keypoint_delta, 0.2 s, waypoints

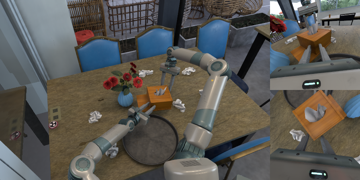R 208 935 925, -13 93 -33, -79 11 61, 53. L 94 946 773, 58 28 76, 80 0 -61, 35. Camera 1055, -1 72 70, 100 1 0

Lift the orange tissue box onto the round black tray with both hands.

R500496435488497499503496489 L515493445493500504508500493
